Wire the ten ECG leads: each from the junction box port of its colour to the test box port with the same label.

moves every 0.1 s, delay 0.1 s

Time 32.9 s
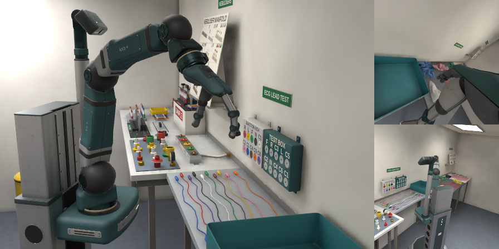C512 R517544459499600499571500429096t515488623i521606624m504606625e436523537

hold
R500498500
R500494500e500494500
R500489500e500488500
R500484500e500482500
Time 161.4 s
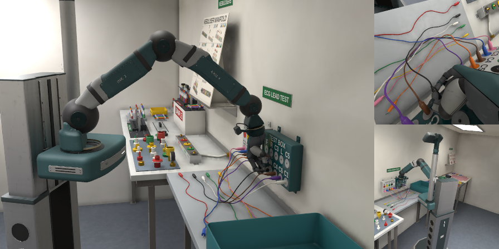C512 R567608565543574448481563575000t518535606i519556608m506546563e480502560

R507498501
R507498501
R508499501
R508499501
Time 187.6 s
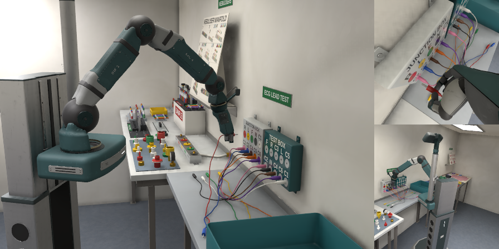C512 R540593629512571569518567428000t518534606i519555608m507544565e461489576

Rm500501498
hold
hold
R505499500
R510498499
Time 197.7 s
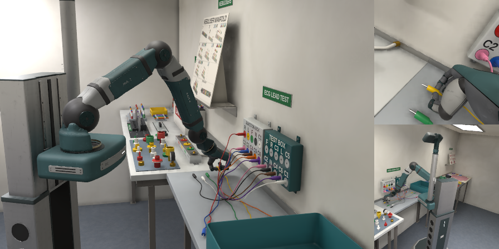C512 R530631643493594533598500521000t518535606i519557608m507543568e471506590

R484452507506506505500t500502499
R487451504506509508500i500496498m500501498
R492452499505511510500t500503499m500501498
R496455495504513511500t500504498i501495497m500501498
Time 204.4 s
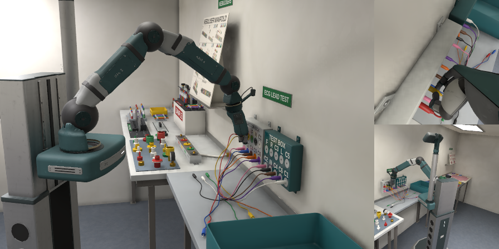C512 R553593622514572568515566426000t516536606i519556608m507545563e469495574

R507499502
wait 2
R504499502t502509496i502491495
R501498500t501500500i500499500
R497493496t500498500i500502500
R492487492500498499500t500495501i499504499
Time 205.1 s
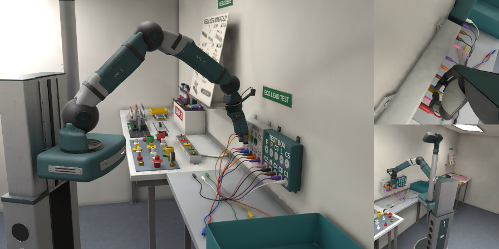C512 R553592622515572568515566426001t516535606i518557609m507545563e468494574

R483481491499493497500t500493499i499509498m500499503
R478477493499489496500t501494501m500499507
R478479498498486495500t501497500i499505500m500498507
R481484503498484494500m499500506
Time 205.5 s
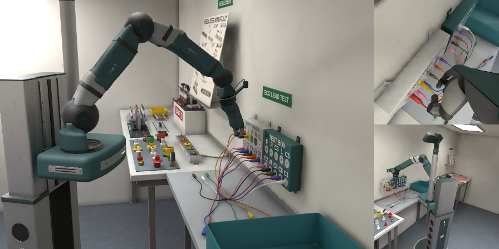C512 R545583619509572569529564429011t517529606i517566607m507543569e458485569

R483487507498483494500m499500505
R485489509498483494500i500499500
R486491510498484493500m500500502
R486493509498484493500
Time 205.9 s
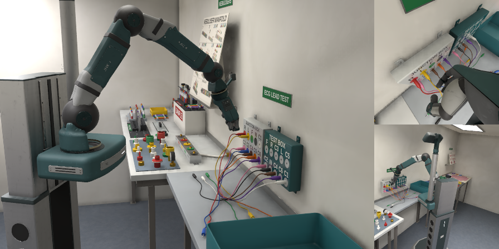C512 R538579622500574567552558437011t517529606i517566608m506543574e452481568

R487494509497484493500
R487495510497484494500
R488497510497484493500
R489498510497484493500
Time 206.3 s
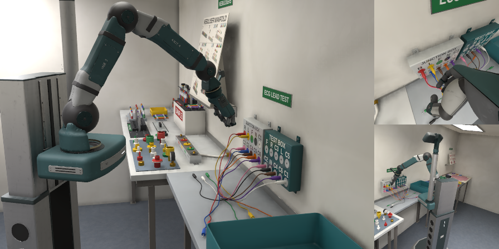C512 R533577625492577564569550448011t517529606i517566608m506543574e448480567

R488499510497484493500
R488501510497484493500
R489503510497485492500
R490504510497485492500
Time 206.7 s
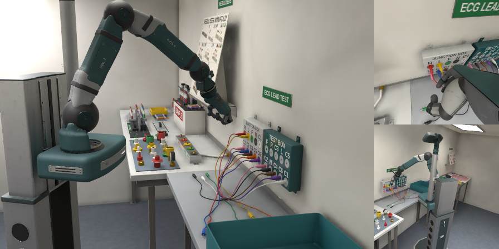C512 R528577629486581557586538466011t517529606i517566608m506543574e445478567

R490507510496485492500
R490510510496485492500
R490513510496485492500
R490515510496485492500
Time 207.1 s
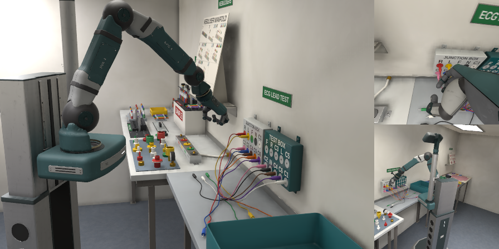C512 R524581632484585550595528483011t517529606i517566608m506543574e444478568

R491520510496485491500
R492524510496485491500
R492531510496485491500
R492536509496486491500
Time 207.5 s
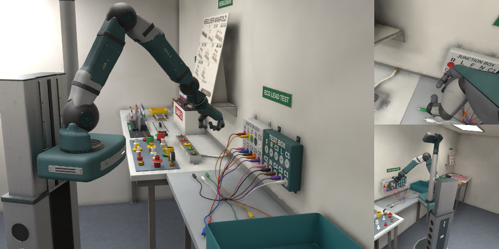C512 R520592636486591539599513507011t517529606i517566608m506543574e448481573

R493543508496487492500
R495548508497488492500
R497551506497491493500
R499551503498494495500
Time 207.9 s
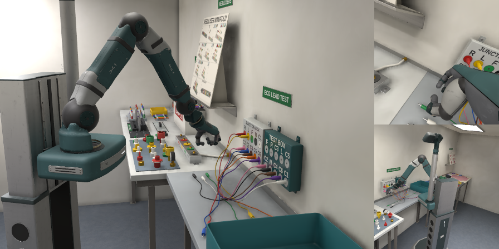C512 R518612639490594532597502523011t517529606i517566608m506543574e457490582

R501548501499497497500
R502545499
R503535499
R503525498
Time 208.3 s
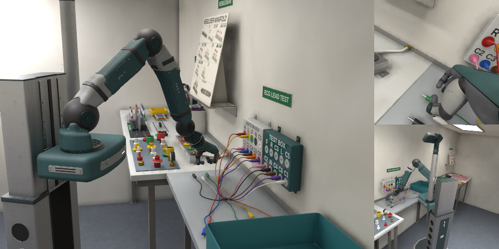C512 R519631640491595531597500526011t517529606i517566608m506543574e467502589

R502513498
hold
hold
hold
hold
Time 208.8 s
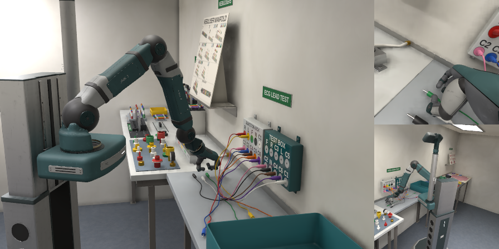C512 R519634639492595531597500526011t517529606i517566608m506543574e469505590

R500506499
R501511498499500500500
R501513498
R500512499
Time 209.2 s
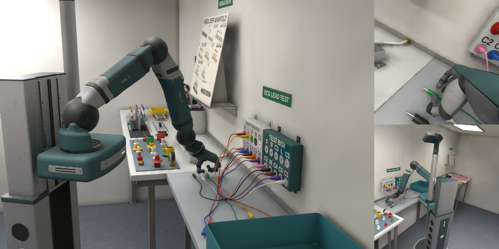C512 R520637639492595530597500526011t517529606i517566608m506543574e470506591

R500510500
R500508500
R501504498
R500502496
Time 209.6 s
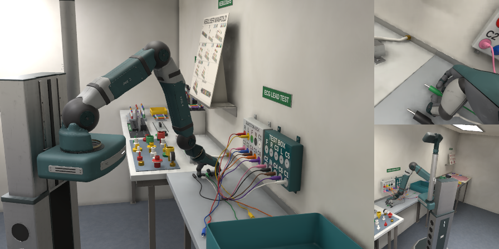C512 R520641639492595530597500526011t518529606i517566608m506543574e472510592

R500501496
Rt499499501
hold
hold
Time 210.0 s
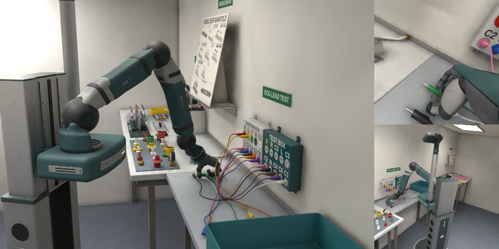C512 R520641638492595530597500526011t518529606i517566608m506543574e472510592

hold
hold
Rt499504500i500495500
hold
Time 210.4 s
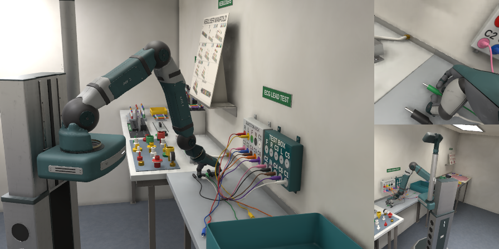C512 R520641638492595530597500526011t518529606i517565608m506543574e472510592

Rt499504500i500495500
Ri500495500
Rt499502500i500495500
Rt499499500i500495500
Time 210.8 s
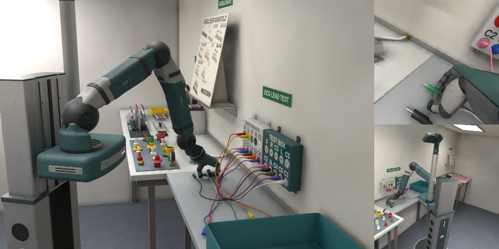C512 R520641638492595530597500526003t518533606i518559608m506543574e472510592

Ri500499499
Rt500501499i500498498
Rt501504498i501497498m500500497
Rt501505498i501496498
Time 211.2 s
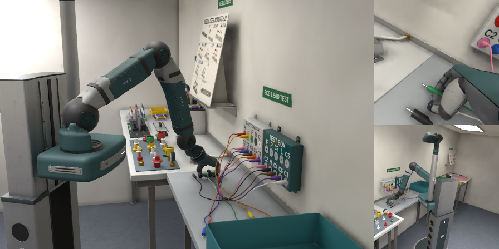C512 R520641638492595530597500526002t518533605i519557607m506543573e472510592

R499496501m500500497
R498486503500500501500t500502500i500497500m500500497
R497474506500500502500i500498500m500500497
R494463510500501505500m500500497
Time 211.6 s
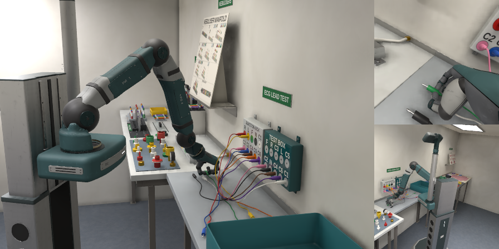C512 R519637638491595530597501526001t518534606i519556608m506543569e471508591

R493456511500503507500m500500497
R494452508501507509500m500501498
R497451503502511510500t500503498i501497498m500501498
R501453497503513510500i501496498m500501498
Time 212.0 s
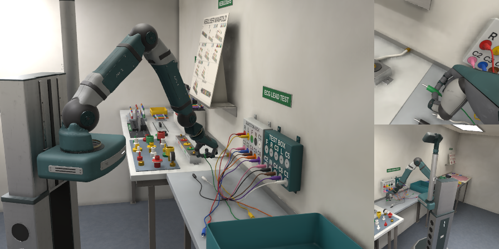C512 R517616642482593533598513516001t518534606i519557608m506544566e459492584

R503456492503515510500t500504498i501495498m500501498
R504460489503515509500t500504498i500495497m500500498
R505463488504515508500t500505498
R505466487504516508500i501495497m500500499
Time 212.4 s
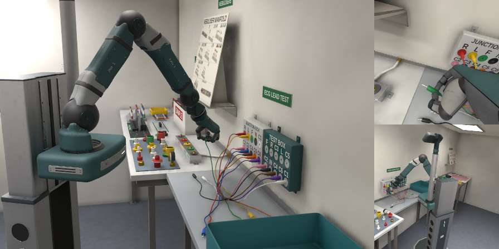C512 R518600639479589541597524498001t518535606i519556608m506545564e453485578

R505469486504516508500t501506497i501494497
R506472486503516508500
R506475485503516507500t501505498i501495498
R506478485503516507500t501506498i501494498
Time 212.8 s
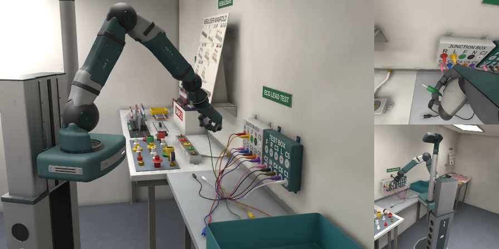C512 R520585633480583552589537474001t518535606i519556608m506545563e445479570

R505481485503516507500t501504499i501496499
R506484485503516507500t500503499i500497499
R506488484503516507500m500500501
R506491484502516507500m500500502
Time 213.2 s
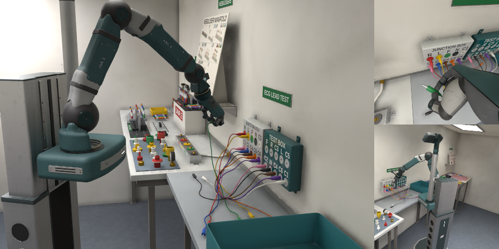C512 R522579628485579559578546458001t518534606i518556608m506545563e443478567

R506493484502516507500
R507495485502516506500
R508498484502517506500
R509501485502517507500
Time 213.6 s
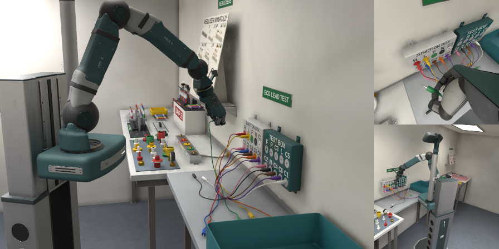C512 R525576621493576565561555443001t518534606i518556608m506545565e442477564

R510503485502516507500
R513504485502516506500
R516506486502517506500
R519512486501517506500
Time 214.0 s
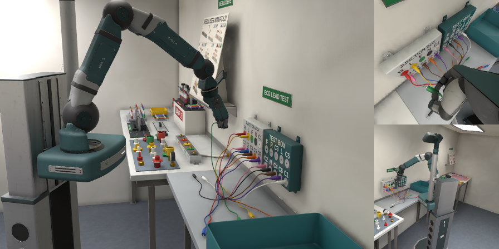C512 R531578615504573568537562431001t518534606i518556608m506545565e447478564

R522520487501515505500t501503498m500499501
R525528489501513504500t501504498i501496498
R523530491501509502500t501505498m500500499
R517527494500505501500i501495497
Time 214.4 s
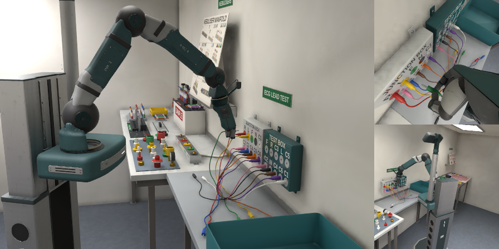C512 R540587611511573567520564426001t518534606i519556608m506544565e455483566

R510518496500503500500t501506497i501494497m500501498
R505508497i501495497
Rt501503499i501497499
Rm500500501
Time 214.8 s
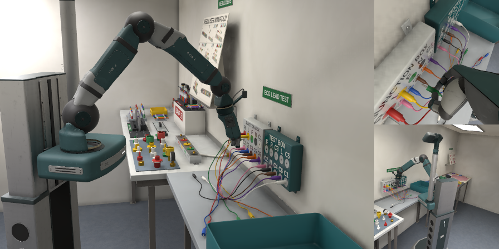C512 R544593610513573567517565426001t518535606i519556608m506545563e461487568

Ri500497499
Rt501504498i500496498m500499502
Rt501506497i501494497m500500501
Rt501507496i501494496m500500499
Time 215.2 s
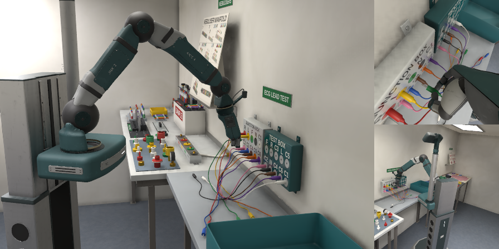C512 R544593610513573567518565426001t518534606i519556609m506544565e461487568

Rt501508496i501493496
Rm500500498
hold
hold
R504499501
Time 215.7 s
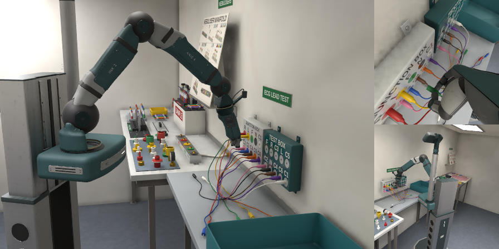C512 R544593610513573567518565426000t519535606i519555608m506545563e461487568

R508499501
R511499501
R511499502
R509500502
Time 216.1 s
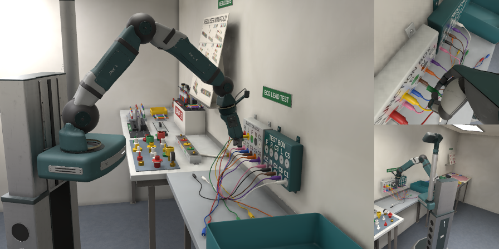C512 R548593610513573567518565426000t519535606i519555608m506545563e464489568

R507500501
R506499501
R505500501
R504500501
